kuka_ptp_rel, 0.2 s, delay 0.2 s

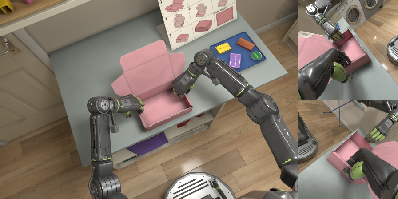R joints 63 19 -47 54 87 -91 -77, 559 -117 911, 0 1 -100, -21 98 1, 3, tips 17 32 124, 21 51 126, 3 49 123, -12 46 121, -27 49 109. L joints 59 21 -37 65 78 -92 -61, 562 127 945, 1 0 -100, -2 100 0, 31, tips 15 -24 124, 22 -70 125, 4 -69 125, -12 -70 121, -27 -72 109. Torso joints 439. Base. Camera 215 115 1867, 38 -8 -92, -40 -91 -9

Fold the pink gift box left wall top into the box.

R: PTP_REL {A1 0.11, A2 -0.15, A3 -0.03, A4 -0.40, A5 -0.02, A6 -0.01, A7 -0.19}
R: GRIP(0.0)
L: PTP_REL {A1 -0.42, A2 -0.19, A3 -0.13, A4 -0.84, A5 -0.22, A6 0.59, A7 -0.90}
L: GRIP(31.2)
L: SET_index({index_x -1.0, index_y 0.3, index_z -0.1})
